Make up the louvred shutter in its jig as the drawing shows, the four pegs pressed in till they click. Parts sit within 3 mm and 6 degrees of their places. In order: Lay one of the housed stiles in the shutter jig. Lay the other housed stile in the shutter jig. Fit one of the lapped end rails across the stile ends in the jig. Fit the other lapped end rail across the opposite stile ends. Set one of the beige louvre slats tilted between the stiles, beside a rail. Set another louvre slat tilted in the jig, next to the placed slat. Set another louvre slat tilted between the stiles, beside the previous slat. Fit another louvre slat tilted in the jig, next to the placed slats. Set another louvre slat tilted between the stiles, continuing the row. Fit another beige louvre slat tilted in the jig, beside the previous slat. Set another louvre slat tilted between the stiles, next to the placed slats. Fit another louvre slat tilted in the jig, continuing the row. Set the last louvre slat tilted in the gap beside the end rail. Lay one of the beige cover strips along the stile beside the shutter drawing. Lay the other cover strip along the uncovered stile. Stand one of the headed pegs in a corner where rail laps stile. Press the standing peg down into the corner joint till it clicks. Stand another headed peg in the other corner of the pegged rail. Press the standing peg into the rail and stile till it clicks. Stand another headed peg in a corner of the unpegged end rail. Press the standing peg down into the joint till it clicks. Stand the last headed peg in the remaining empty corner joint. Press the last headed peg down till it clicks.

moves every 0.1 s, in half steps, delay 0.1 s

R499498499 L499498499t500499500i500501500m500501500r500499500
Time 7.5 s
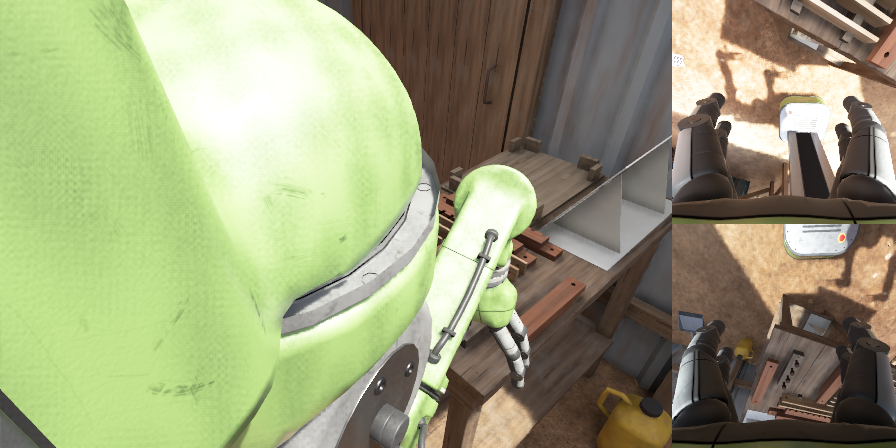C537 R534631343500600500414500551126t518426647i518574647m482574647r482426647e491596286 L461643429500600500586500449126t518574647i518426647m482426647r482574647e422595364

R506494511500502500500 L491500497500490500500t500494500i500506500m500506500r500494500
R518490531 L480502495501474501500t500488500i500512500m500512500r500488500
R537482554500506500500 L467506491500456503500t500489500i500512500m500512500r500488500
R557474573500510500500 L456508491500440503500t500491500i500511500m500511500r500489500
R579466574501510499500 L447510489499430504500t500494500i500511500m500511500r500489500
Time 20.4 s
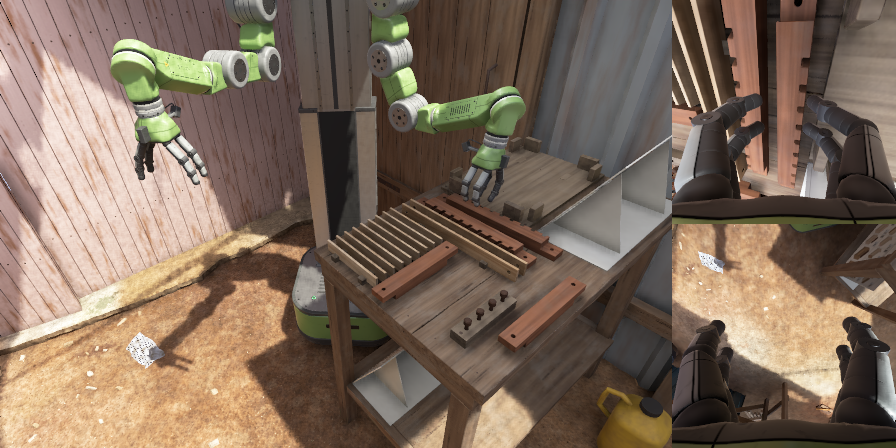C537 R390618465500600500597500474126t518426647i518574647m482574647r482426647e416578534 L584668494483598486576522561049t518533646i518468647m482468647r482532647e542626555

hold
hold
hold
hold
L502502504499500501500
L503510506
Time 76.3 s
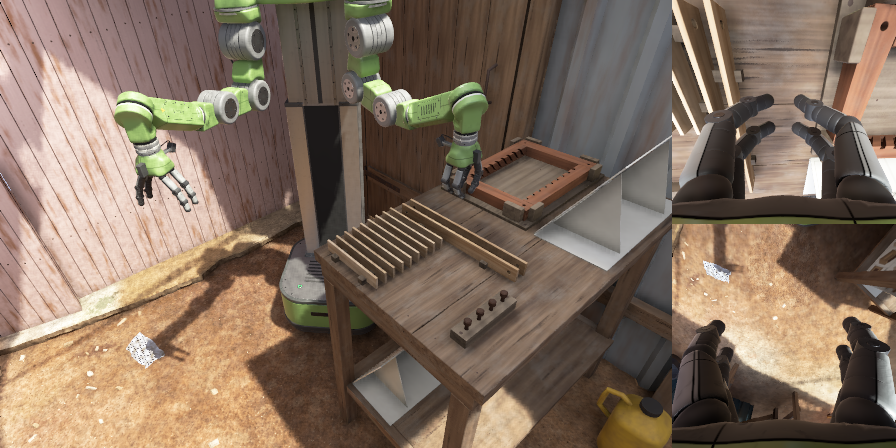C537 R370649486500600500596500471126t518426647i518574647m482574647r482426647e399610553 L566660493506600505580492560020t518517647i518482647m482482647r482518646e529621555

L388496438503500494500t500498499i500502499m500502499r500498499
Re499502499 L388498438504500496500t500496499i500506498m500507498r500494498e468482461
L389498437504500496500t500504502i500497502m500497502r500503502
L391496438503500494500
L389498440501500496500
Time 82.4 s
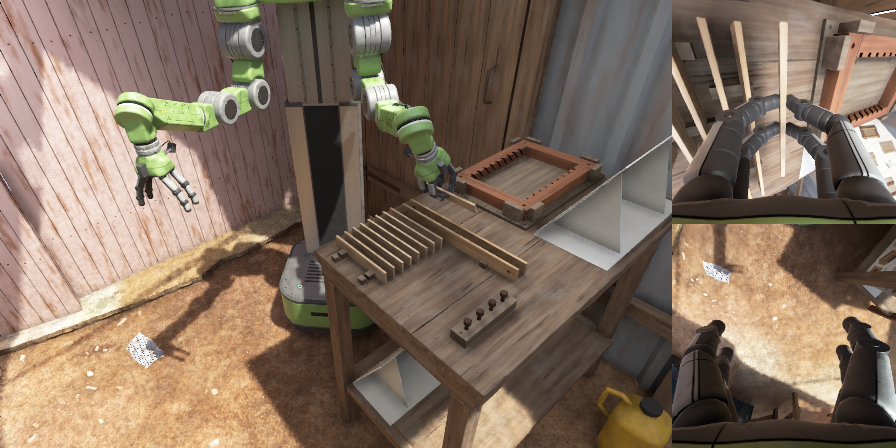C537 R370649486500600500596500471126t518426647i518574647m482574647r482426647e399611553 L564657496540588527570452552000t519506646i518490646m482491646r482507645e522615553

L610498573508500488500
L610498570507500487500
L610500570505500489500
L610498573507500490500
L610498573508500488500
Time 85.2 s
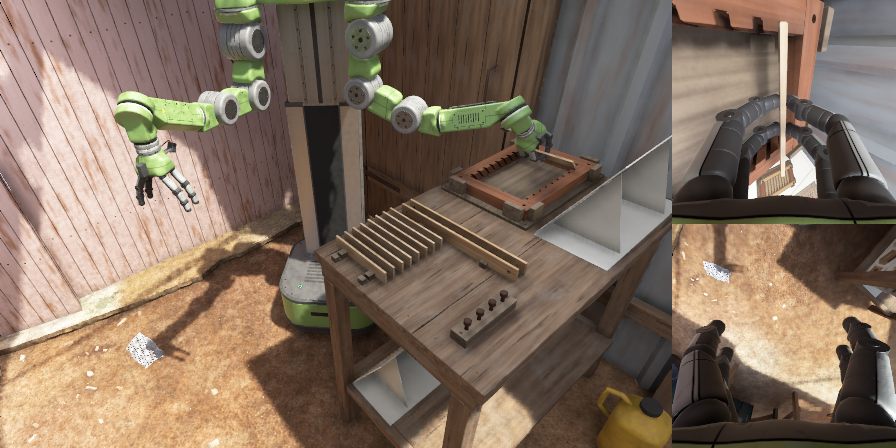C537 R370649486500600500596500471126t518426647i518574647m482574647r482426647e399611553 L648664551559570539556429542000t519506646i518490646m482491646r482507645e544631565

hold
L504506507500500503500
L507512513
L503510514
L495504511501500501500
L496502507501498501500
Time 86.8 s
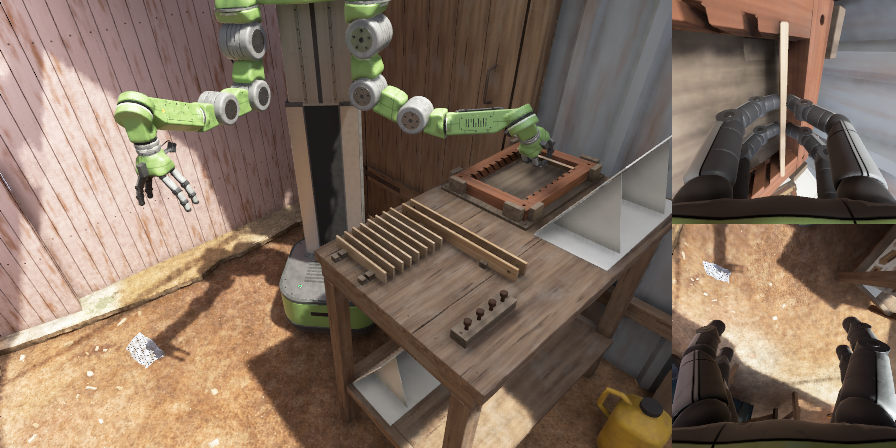C537 R370649486500600500596500471126t518426647i518574647m482574647r482426647e399611553 L653672556556571543558430542000t519506646i518490646m482491646r482507645e550632564

hold
Lt500474484i500542469m500540471r500465476
hold
L499498501500500500500t500480489i500534479m500532480r500472483
Lt500493497i500513495m500512495r500490496
Lt500501500i500499500m500499500r500500501
Lt500501500m500499500r500501500
L499498501t500501499i500499499m500499499r500501499
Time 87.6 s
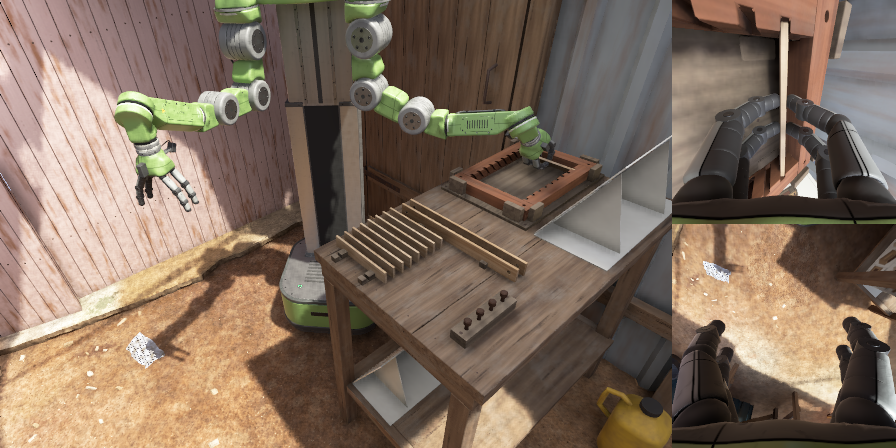C537 R370649486500600500596500471126t518426647i518574647m482574647r482426647e399611553 L654673557556571543558430542005t519509647i518488647m482488647r482509647e550632564

Lt500502499i500499499m500499499r500501499
Lt500506500i500495500m500495500r500505500
Lt500507500i500495500m500494500r500507500
L496494502i500497500m500496500
L484478493m500499501r500503501
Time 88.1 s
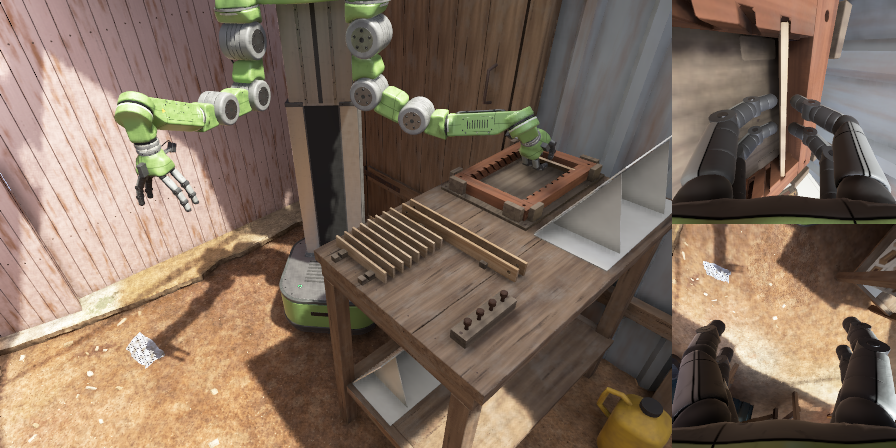C537 R370649486500600500596500471126t518426647i518574647m482574647r482426647e399611553 L654673557556571543558430542017t519516646i518483647m482483646r482515646e550632564

L470460483t500500501
L451440467m500501500
L431434454499500501500
L412452442497500506500
L399478435495498509500
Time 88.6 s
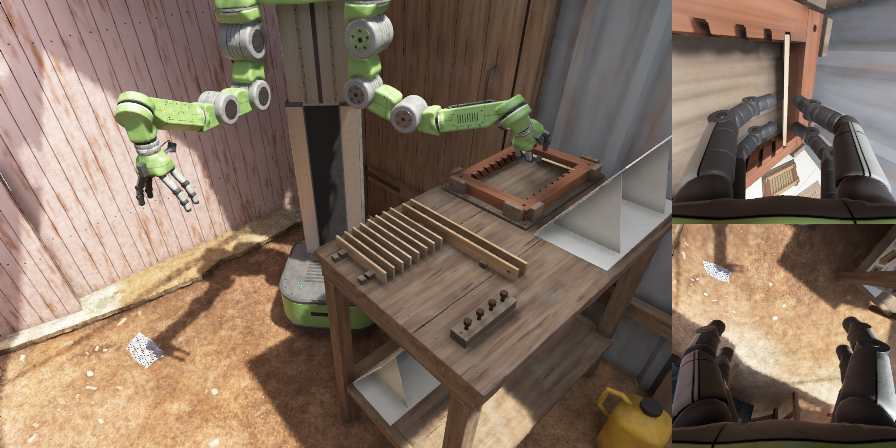C537 R370649486500600500596500471126t518426647i518574647m482574647r482426647e399611553 L639660546555572541559431542017t519516647i518484647m482484646r482516647e542629563

L393492432493498510500
L393496432493500510500
L393498432493500510500
L393500432493498510500
L392498431493498510500
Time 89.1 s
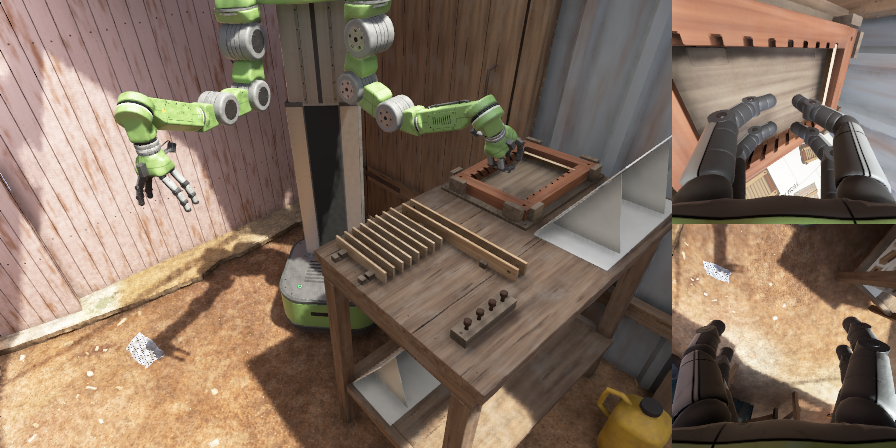C537 R370649486500600500596500471126t518426647i518574647m482574647r482426647e399611553 L611659527550579537563438546017t519516647i518484647m482484646r482516647e531628562

L392498431495498511500
L392500434495498511500e478474482
Re500500500 L392500434493500510500e480472481
L390498432492500512500
L390500432492498512500
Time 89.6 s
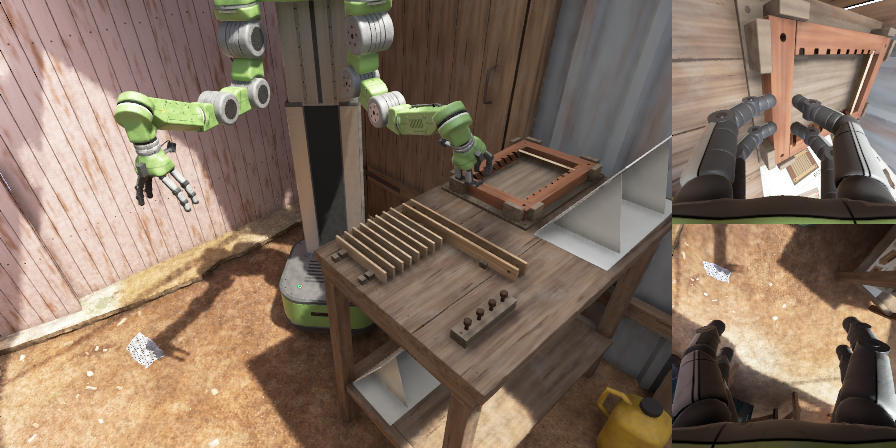C537 R370649486500600500596500471126t518426647i518574647m482574647r482426647e399611553 L582659509543584532568446550017t519516647i518484647m482484646r482516647e525622558

L392498431493498510500
L393498432493500510500
L392498431492500512500
L392498434492500512500
L392498434493500510500
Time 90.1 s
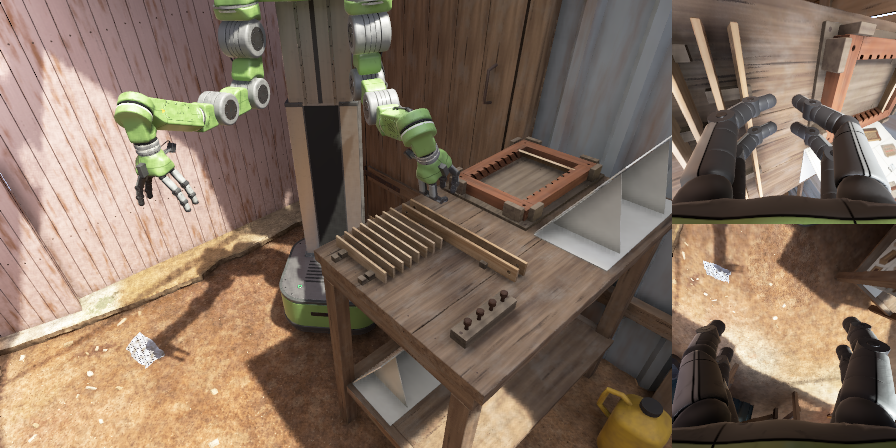C537 R370649486500600500596500471126t518426647i518574647m482574647r482426647e399611553 L553659490536589527572455553017t519516647i518484647m482484646r482516647e520617548

L392498434493500510500
L390498432492500512500
L390498432490500510500
L390498432490500510500
L390496432492498512500
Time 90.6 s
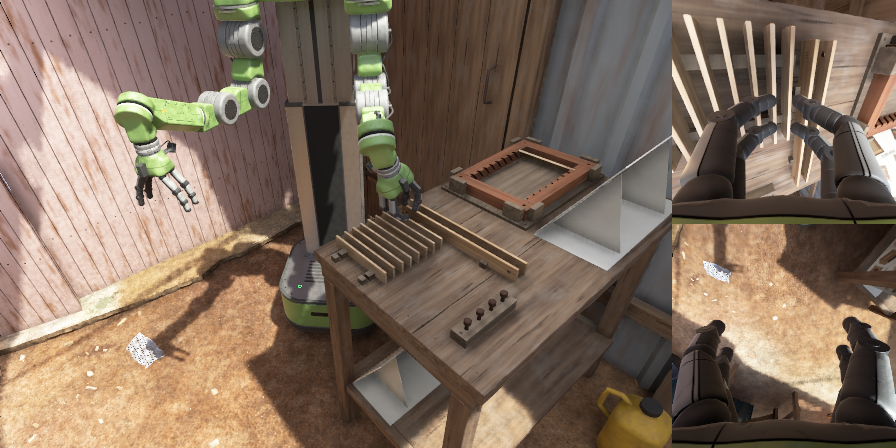C537 R370649486500600500596500471126t518426647i518574647m482574647r482426647e399611553 L524659471529593522575464556017t519516647i518484647m482484646r482516647e512612534

L392496431492498512500
L395500434490500510500
L403512442492500509500
L421526453492500509500
L454538473
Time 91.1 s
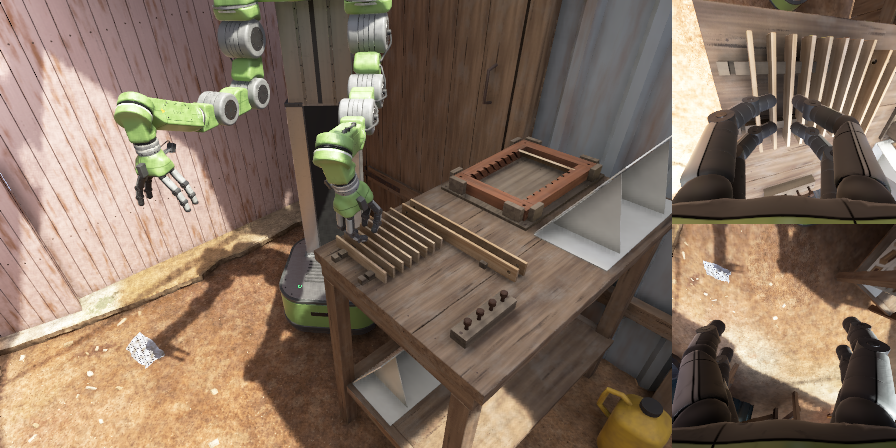C537 R370649486500600500596500471126t518426647i518574647m482574647r482426647e399611553 L498662454522596517577472558017t519516647i518484647m482484646r482516647e501613518

L484540491
L499524501
hold
hold
L501498501
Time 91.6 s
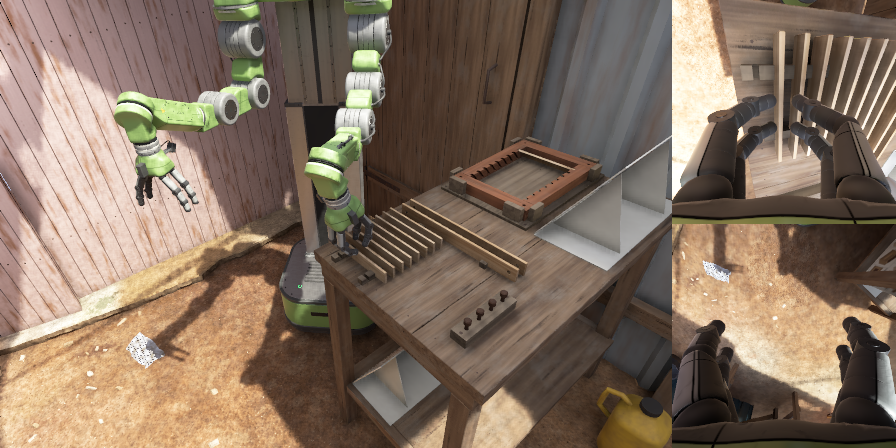C537 R370649486500600500596500471126t518426647i518574647m482574647r482426647e399611553 L496668453521597516577474558017t519516647i518484647m482484646r482516647e500618518

hold
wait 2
L502498504
hold
L500502503
L501510501500502500500
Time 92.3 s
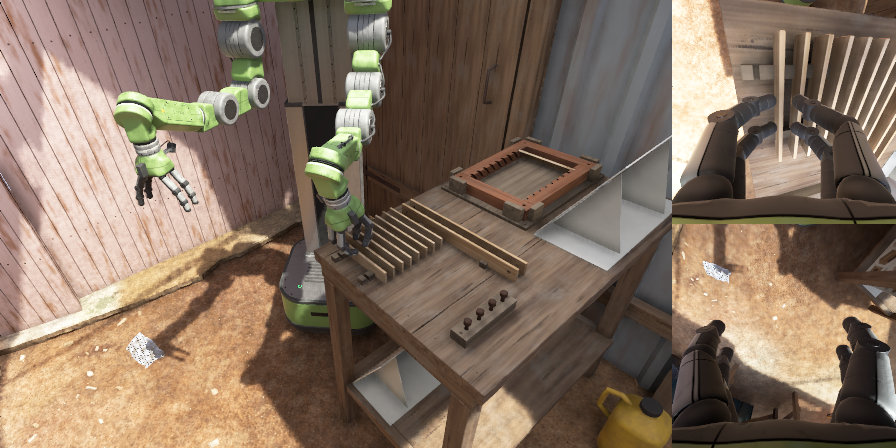C537 R370649486500600500596500471126t518426647i518574647m482574647r482426647e399611553 L496668452521597516577474558017t519516647i518484647m482484646r482516647e500618518

L504520501
L504528501
L503526503
hold
L500500503
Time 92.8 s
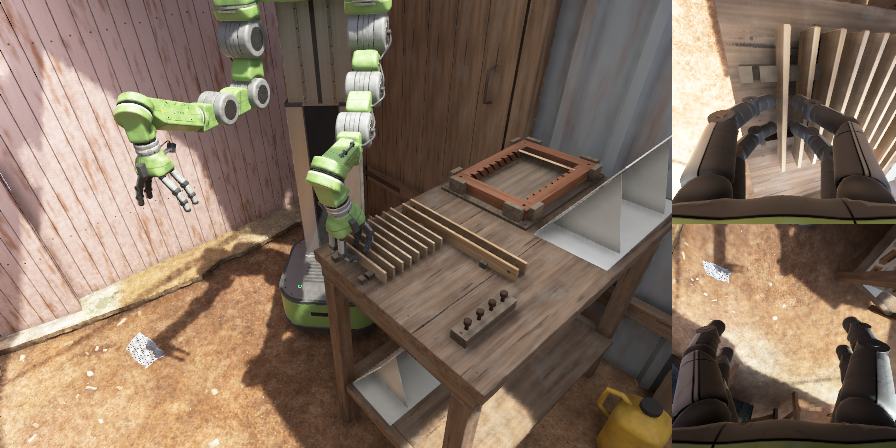C537 R370649486500600500596500471126t518426647i518574647m482574647r482426647e399611553 L496674452521596516577474558017t519516647i518484647m482484646r482516647e500621518

hold
hold
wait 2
L504498504
hold
hold
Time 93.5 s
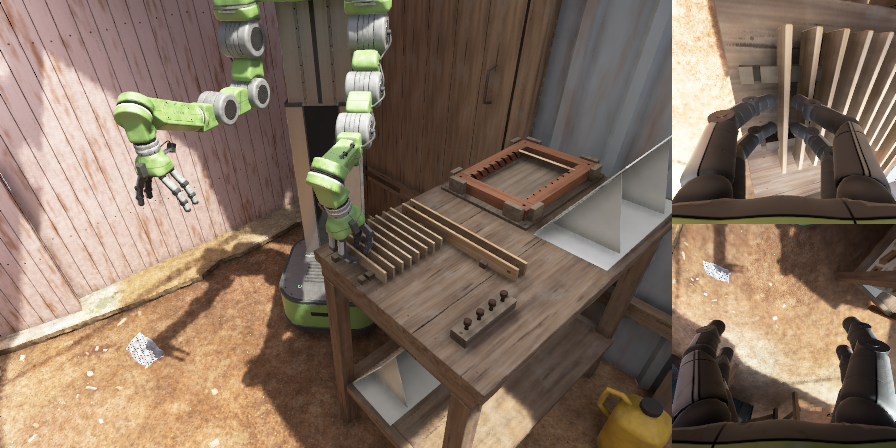C537 R370649486500600500596500471126t518426647i518574647m482574647r482426647e399611553 L497674452521597515577474558017t519516647i518484647m482484646r482516647e501621518

hold
L503500503t500494500i500505500m500504500r500494500
hold
L503500503t500494500i500505500m500504500r500494500
L502500504t500494500i500505500m500505500r500494500
L502502504t500494500i500505500r500494500
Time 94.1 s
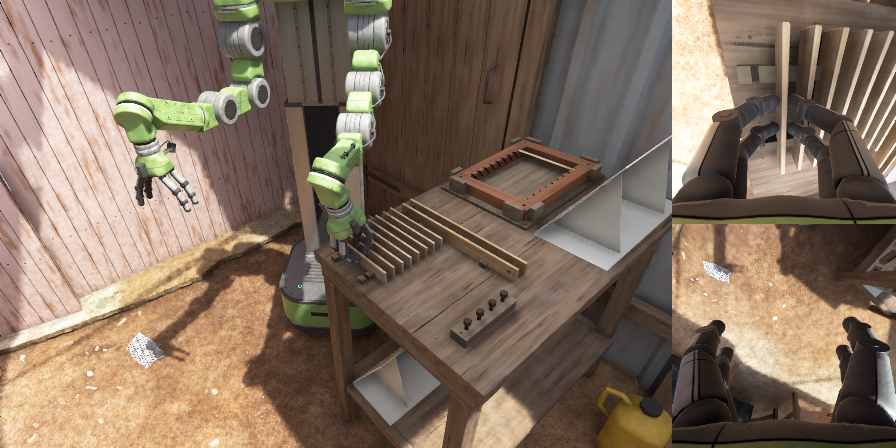C537 R370649486500600500596500471126t518426647i518574647m482574647r482426647e399611553 L497674452521597515577474558006t519510647i518488647m482488646r482510647e501621518

Lt500498499i500502500m500501500r500498499
Lt500488493i500517491m500516492r500483491
Lt500477486i500532480m500531481r500469480
L503496503t500471481i500540471m500539472r500461471
L503488503m500538473r500462472
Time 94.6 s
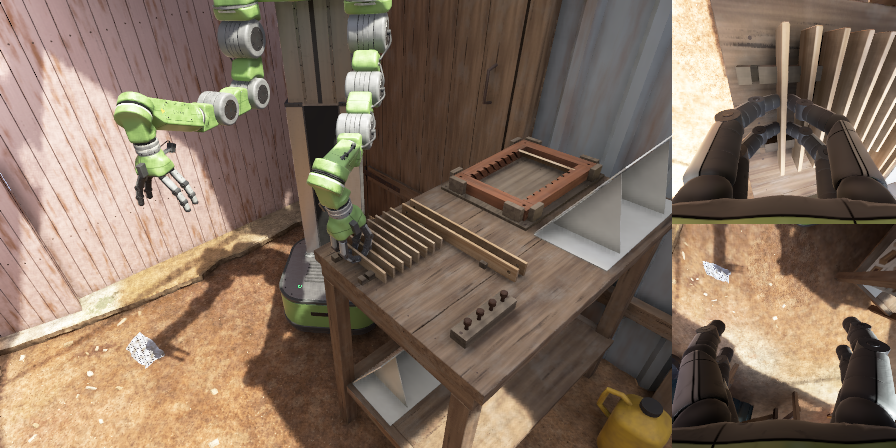C537 R370649486500600500596500471126t518426647i518574647m482574647r482426647e399611553 L497675452521597515577474558001t519507646i518490646m482490646r482507646e501621518

L504468504i500539473m500538474
L507446507m500537475r500463473
L523426519503500497500
L545420531504500496500
L575446549504500493500
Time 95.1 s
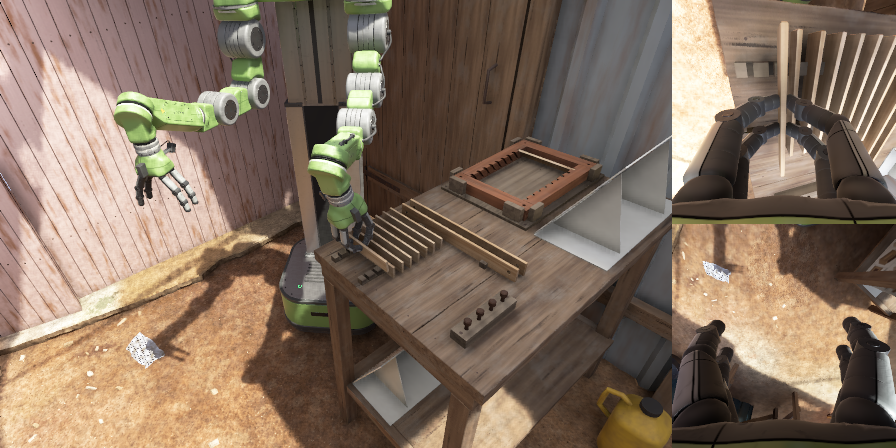C537 R370649486500600500596500471126t518426647i518574647m482574647r482426647e399611553 L500662454522596516577473557000t519506646i518490646m482490645r482507646e503613521

L598478565507500490500
L608496572510500490500
L610498570510500490500
L610500570508498488500
L610500570510498487500
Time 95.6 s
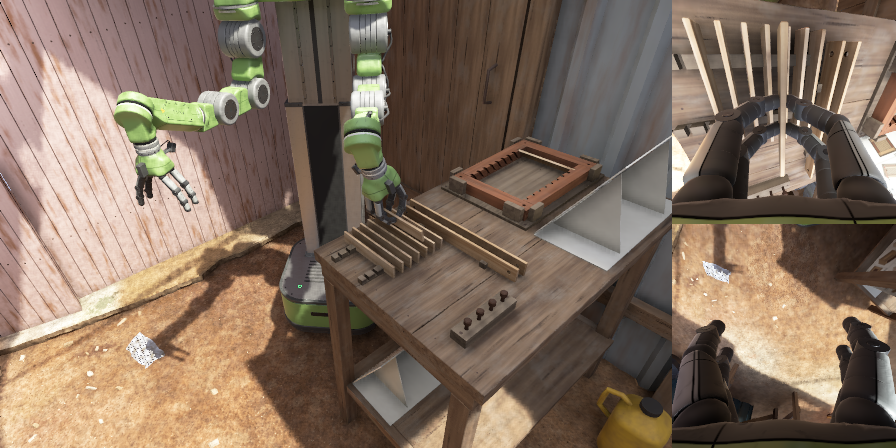C537 R370649486500600500596500471126t518426647i518574647m482574647r482426647e399611553 L526657471529594520575465556000t519506646i518490646m482490645r482507646e513612537

L608500572510500487500
L608500572508500488500
L610500570508500488500e525506546
L610500570508500488500e524512542
L610500570508500488500
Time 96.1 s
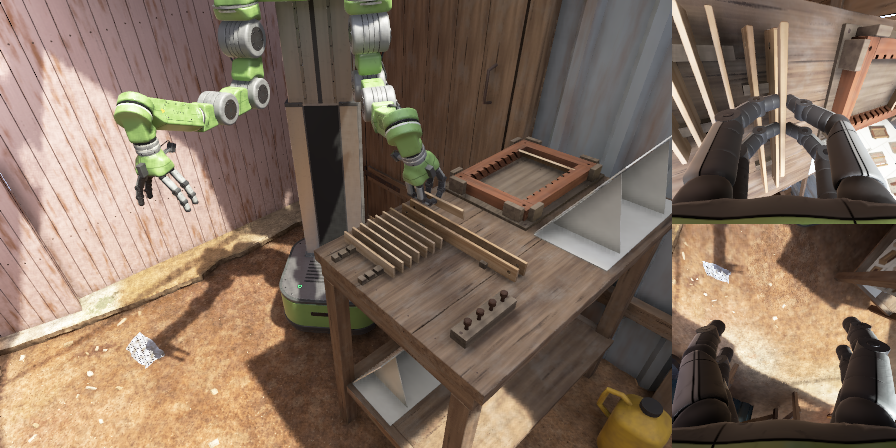C537 R370649486500600500596500471126t518426647i518574647m482574647r482426647e399611553 L555657490538589526571454553000t519506646i518490646m482490645r482507646e520614551

L610500570508500488500
L610498570508500488500
L608500572508500488500
L608500572508500488500
L608500572507500487500
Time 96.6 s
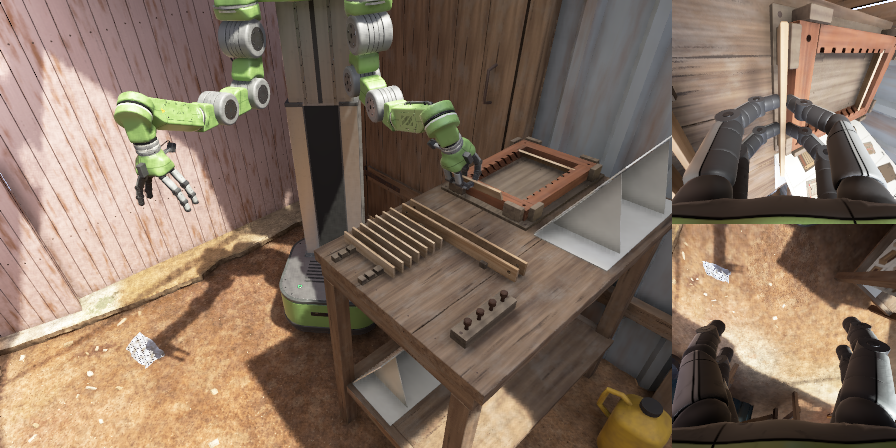C537 R370649486500600500596500471126t518426647i518574647m482574647r482426647e399611553 L584657509545584531567445550000t519506646i518490646m482490645r482507646e526620559

L610500570507502487500
L610498570507502487500
L608498569505500489500
L610498570505500489500
L610500570508502488500
